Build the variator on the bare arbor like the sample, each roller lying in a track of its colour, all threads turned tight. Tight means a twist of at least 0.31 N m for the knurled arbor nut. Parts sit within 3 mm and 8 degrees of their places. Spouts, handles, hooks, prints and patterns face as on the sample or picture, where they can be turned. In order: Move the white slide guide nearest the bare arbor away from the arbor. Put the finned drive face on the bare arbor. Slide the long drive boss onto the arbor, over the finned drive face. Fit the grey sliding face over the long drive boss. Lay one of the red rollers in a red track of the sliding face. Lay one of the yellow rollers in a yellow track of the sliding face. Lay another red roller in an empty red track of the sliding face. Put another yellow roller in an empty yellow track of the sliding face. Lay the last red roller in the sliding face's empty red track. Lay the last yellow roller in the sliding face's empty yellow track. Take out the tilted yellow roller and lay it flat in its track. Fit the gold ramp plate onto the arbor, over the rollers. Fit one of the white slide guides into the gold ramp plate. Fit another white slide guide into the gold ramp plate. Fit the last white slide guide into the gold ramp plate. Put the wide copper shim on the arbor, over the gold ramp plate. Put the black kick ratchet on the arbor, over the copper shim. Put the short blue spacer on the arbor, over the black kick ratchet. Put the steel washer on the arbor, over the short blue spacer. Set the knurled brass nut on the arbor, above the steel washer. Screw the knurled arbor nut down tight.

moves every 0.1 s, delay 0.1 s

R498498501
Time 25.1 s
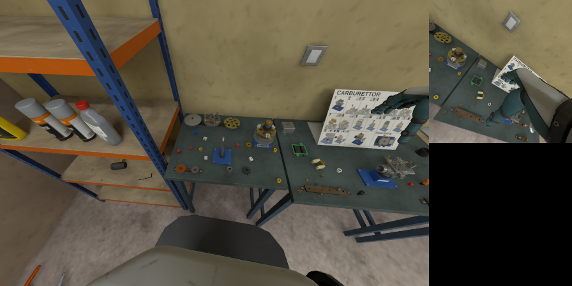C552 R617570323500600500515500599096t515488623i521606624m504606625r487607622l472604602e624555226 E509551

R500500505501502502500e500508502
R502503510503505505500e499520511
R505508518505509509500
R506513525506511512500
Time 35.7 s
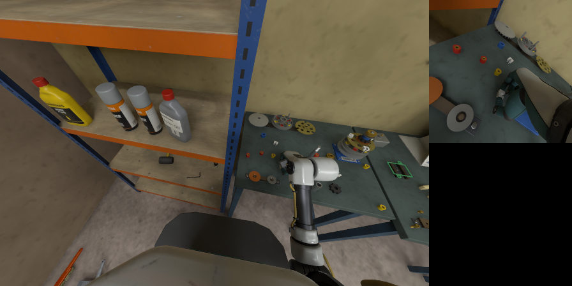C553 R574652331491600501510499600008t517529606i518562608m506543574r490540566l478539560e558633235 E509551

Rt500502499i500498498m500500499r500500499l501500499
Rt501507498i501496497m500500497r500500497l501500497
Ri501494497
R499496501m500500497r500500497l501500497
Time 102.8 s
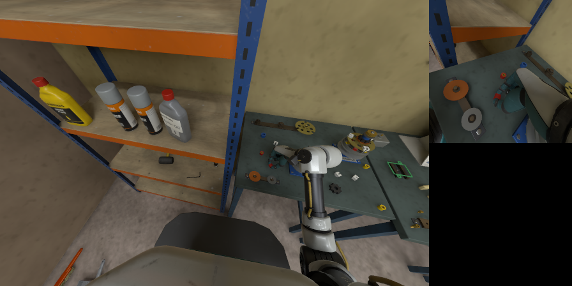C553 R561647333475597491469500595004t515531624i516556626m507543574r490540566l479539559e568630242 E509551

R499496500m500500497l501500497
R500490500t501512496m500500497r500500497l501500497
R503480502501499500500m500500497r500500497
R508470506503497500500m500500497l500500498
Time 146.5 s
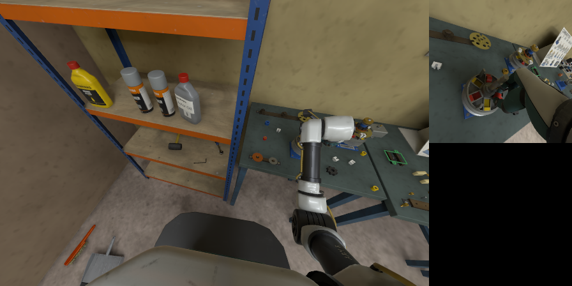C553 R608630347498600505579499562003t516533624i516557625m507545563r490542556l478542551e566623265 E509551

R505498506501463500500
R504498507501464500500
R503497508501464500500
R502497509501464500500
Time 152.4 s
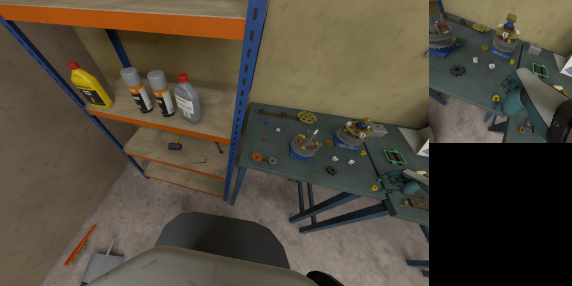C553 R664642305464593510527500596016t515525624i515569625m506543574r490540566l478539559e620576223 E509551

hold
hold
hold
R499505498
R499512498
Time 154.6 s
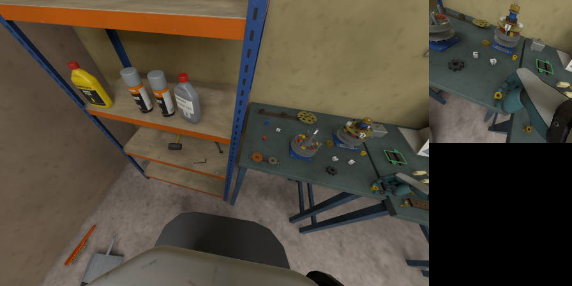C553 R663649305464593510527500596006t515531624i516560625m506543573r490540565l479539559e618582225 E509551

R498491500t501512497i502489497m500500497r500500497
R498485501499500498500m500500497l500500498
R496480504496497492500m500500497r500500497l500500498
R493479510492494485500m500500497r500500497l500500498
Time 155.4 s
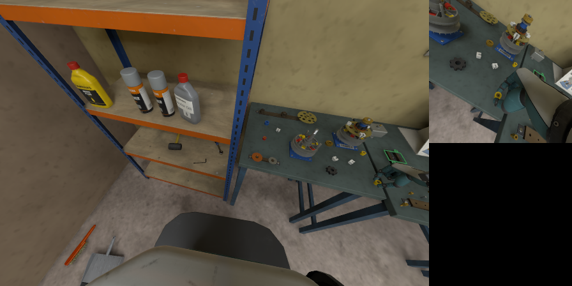C553 R662641309488599495518507598005t515532624i516560626m506544566r491540559l479540553e620576222 E509551

R481498513496487471500m500501498r499501498l500501498
R480499513500486471500
R479501513503485471500
R479503511504484472500r500502499
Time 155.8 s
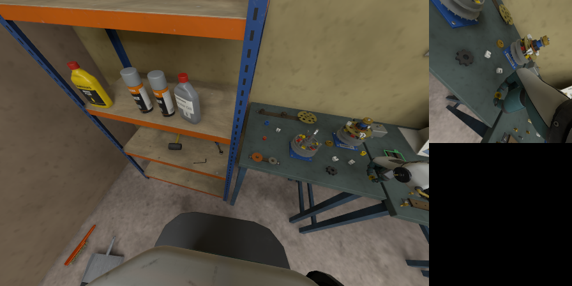C553 R657640314526596490505509599005t515532624i516560626m506545564r490541556l478541551e618581219 E509551

R481506509506484473500
R483508507507484474500
R485512504508486477500
R488515503507488481500
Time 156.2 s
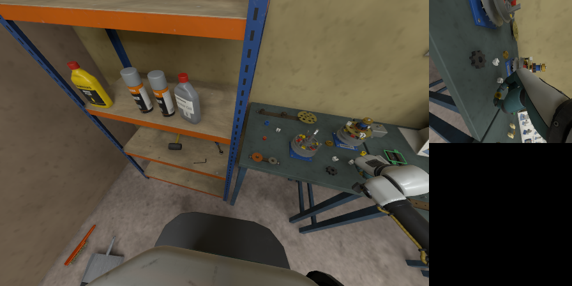C553 R651642319558581506487503599005t515532624i516560626m506545563r490543556l478541551e612592214 E509551

R492516501504492488500
R496514501502497494500
R497509500
R497506500
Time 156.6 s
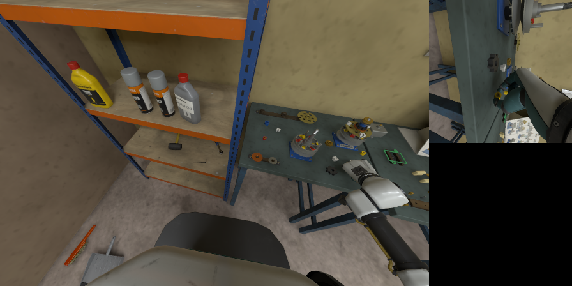C553 R648647320571568518476500597005t515532624i516560626m506545563r490543556l478541551e604603211 E509551

R497502500
hold
hold
hold
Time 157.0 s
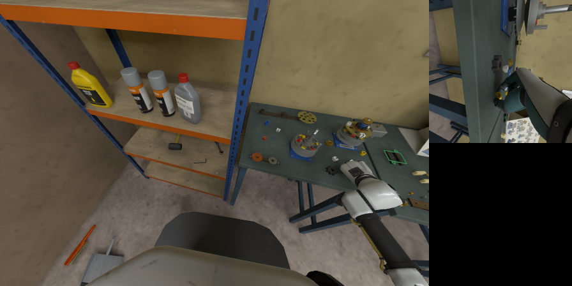C553 R647649320571568518476499597005t514532624i516560626m506545563r490543556l478541551e602606212 E509551

R499500500499500501500t501506498i501494498
R499500500499500502500t501500500i500500501
Rt500498500i500502500
R500499500t500496500i499504500
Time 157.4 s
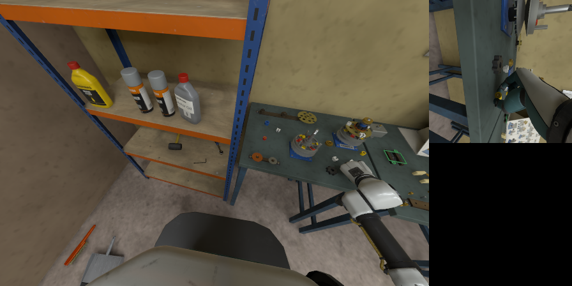C553 R647649320571569518476500597006t514531624i516560626m506545563r490543556l478541551e603605212 E509551

Rt500490500i499512499m500500502r500499502l500499501
Rt500489500i499514499m500497504r500497503l500498505
R499499500t501494500i500513499m500499507r500498506
Ri500505499m500500506r500499504
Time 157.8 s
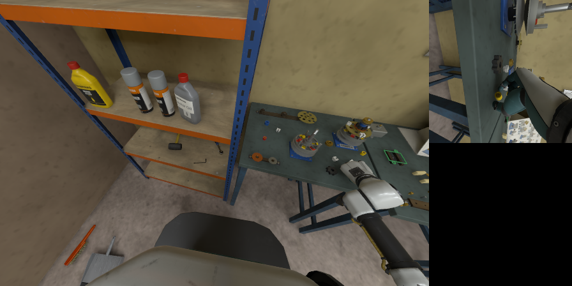C553 R647649320570569518476500597019t514523624i515570625m507544565r490542557l478540552e603605212 E509551

Rt501501500i500499500m500501506
Ri500496501m500500504r500500502l501500502
Rt501501500m500500503
R500499501t501502500r500500502
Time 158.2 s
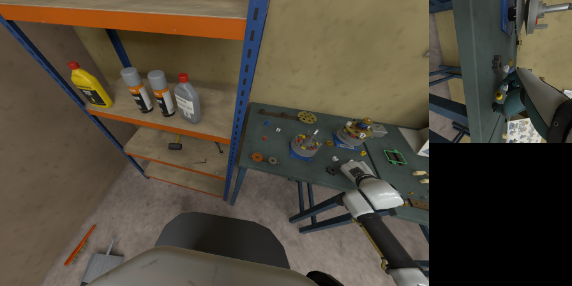C553 R647649320570569517476500597023t514521624i515574625m507543573r490541562l478539556e603605212 E509551

Rr500500502l500500502
Rr500500502
Rr500500502l500500502
Ri500499499r500500502
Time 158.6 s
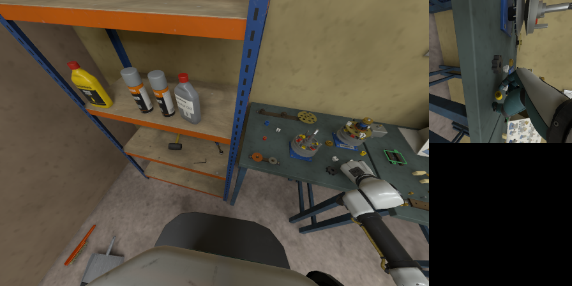C553 R648649320570569518476500597021t515522624i515572626m507543574r490540565l478539559e603605212 E509551

hold
R500499500501504502500
R500497501503511504500
R501495503505521508500t502500500
R502492505507530511500
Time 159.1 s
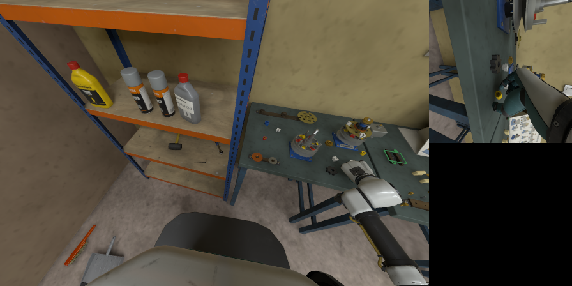C553 R648649320569571513484497599019t514523624i515571625m507543574r490540566l478539560e602606213 E509551

R502491506508536514500t502499500
R502493505509537514500
R502495504509538514500t499499500
R502497503509538514500
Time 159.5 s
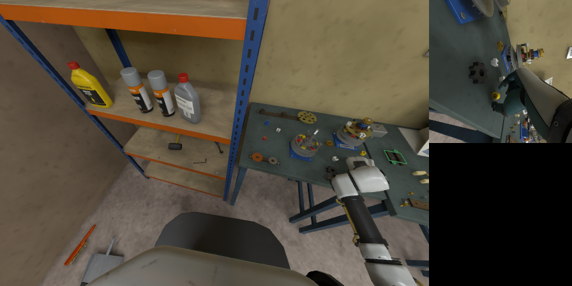C553 R649647321556583493530488594020t516522624i515571625m507543574r490540566l478539560e595615223 E509551

R502497503509538515500
R502498503509538515500
R502498502508537515500
R502498501508537515500
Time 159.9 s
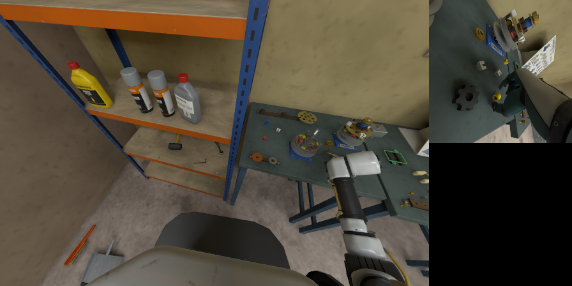C553 R649648321531593481574489566020t515522624i515571625m507543574r490540566l478539560e589619238 E509551

R502498500508534513500
R501498500506528511500
R500498500504518507500
hold
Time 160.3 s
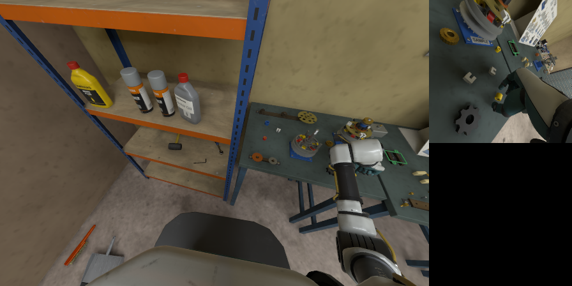C553 R649648322506598483596499529020t515522624i515571625m507543574r490540566l478539560e588617250 E509551

hold
R499498499500500500500
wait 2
R499497498500501500500
R499496497500502500500
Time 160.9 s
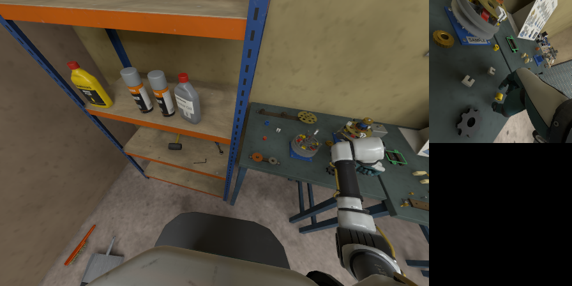C553 R649648322504599483597500525020t515522624i515571625m507543574r490540566l478539560e588616252 E509551

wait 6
R499498499
hold
hold
Rt500505500i500497500
hold
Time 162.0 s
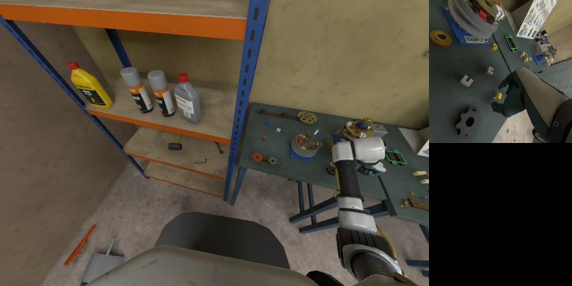C553 R649647321504599483597500524020t515522624i515571625m507543574r490540566l478539560e589616252 E509551

Ri500497501
Rt500504500i500497500
Rt500504500i500496500
Ri500495500
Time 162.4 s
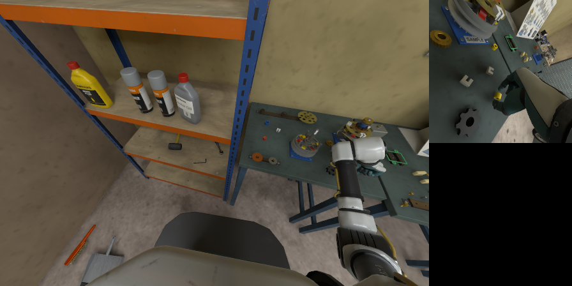C553 R649647321504599483597500524013t515528624i515567625m507543574r490540566l478539560e589616251 E509551

Rt500504500
Rt500504500i500496500
Ri500495500
Rt499504500i500495500
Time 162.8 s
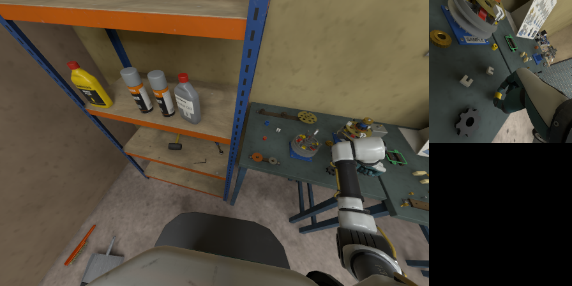C553 R649647321504599483597500524006t515532624i515563625m507543574r490540566l478539560e589616251 E509551

Rt500504500i501495500
Rt500501500i500498500
Rt501504498i501494498m500500499r500500499l500500499
Rt501509497i502490496m500500497r500500497l501500497
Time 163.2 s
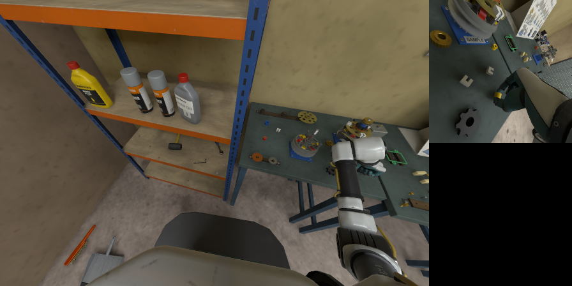C553 R649647321504599483597500524003t515533625i516560626m507543574r490540566l478539560e589616252 E509551

Rt501511496i502489496
Rm500500497r500500497
R499494499t501512497m500500497r500500497l501500498
R499489500t501511497m500500497l501500498
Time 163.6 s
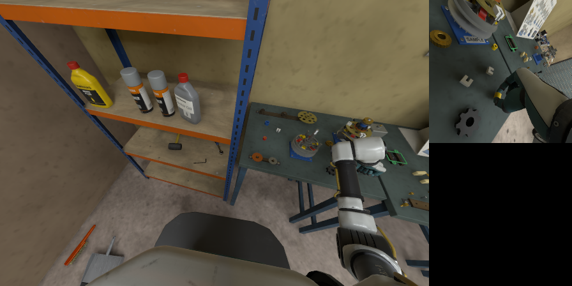C553 R649647321504599483597500524002t515534624i516558625m507544571r490540563l479539557e589616251 E509551

R497480502501497500500m500500497r500500497l500500498
R492473506502492500500m500500497r500500497l500500498
R486467512504484500500
R478464518506477501500m500500497r499501497l500501498
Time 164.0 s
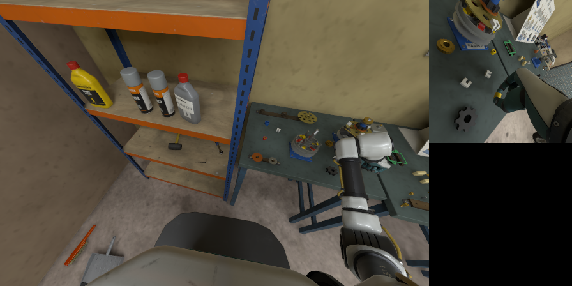C553 R647640323505599485595500530002t515534624i516558625m507544567r491540559l479539554e590615251 E509551

R472464523508472501500
R467465525509470501500
R464467527510470500500m500501498r500501499l500501499
R461469528511470500500
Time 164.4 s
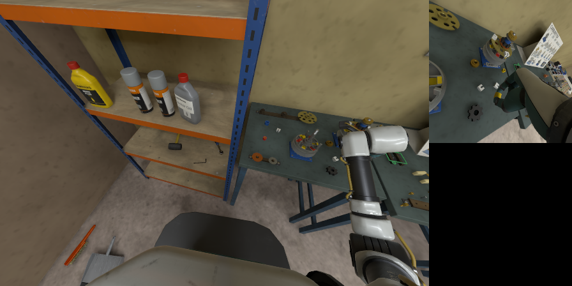C553 R637628332507600497579496561002t515534624i516558625m507544564r490541557l479540552e593614248 E509551

R459473528512470500500
R458477527512470499500r500501499l500501499
R459485526512470499500
R460494524512471499500
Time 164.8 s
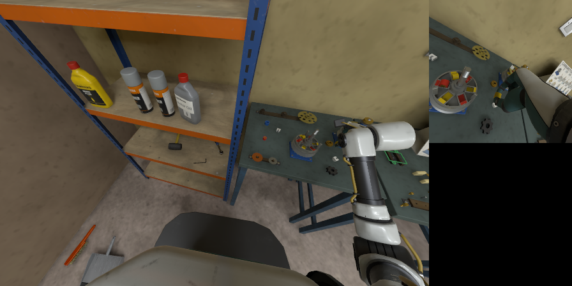C553 R622618343506599514549484586002t515534624i516558625m507545563r490542556l478542551e595613246 E509551

R467505519510476500500
R477516512508483500500
R488521506504490500500
R494522502
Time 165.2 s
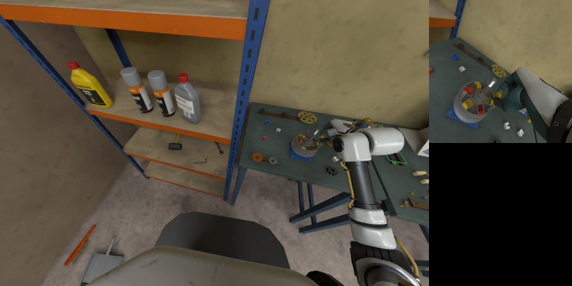C553 R611621350501596527523474594002t515534624i516558625m507545563r490542556l478542551e593615244 E509551

R497515501
hold
hold
R500498499
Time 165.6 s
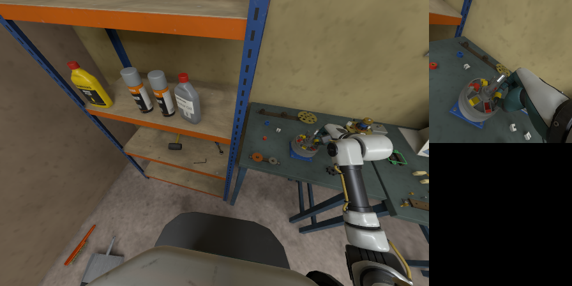C553 R610627351501596527521473594002t516535624i516559625m507545563r490542556l478542551e591617242 E509551

hold
hold
R499501499501501500500
R500504498501502500500
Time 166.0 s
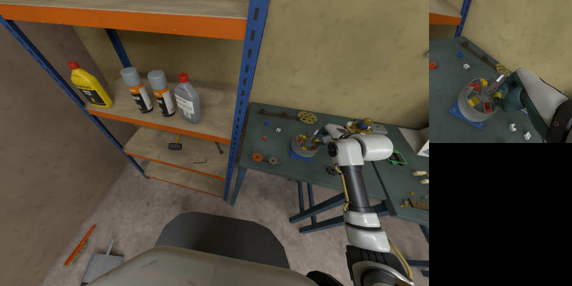C553 R611627351501596528521473594002t516535624i516559625m507545563r490542556l478542551e591617242 E509551

R499504498
R499502498
R499500498499500500500
R499499497496500501500t502511497r500501500
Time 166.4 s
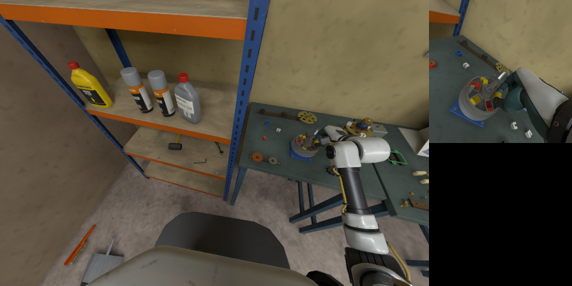C553 R611628350501596528523472593002t516535624i516559625m507545563r490542556l478542551e590618241 E509551

R499499500490500502500
R500500503484500504500
R500501505482500504500
R500503505483500504500
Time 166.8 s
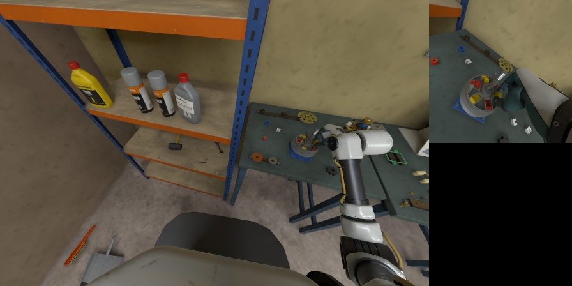C553 R611629350498599515524486596002t517535624i516559625m507545563r490543556l478542551e590617247 E509551

R499503503489500502500
R499501501495500501500
R499499499
Rt499510497
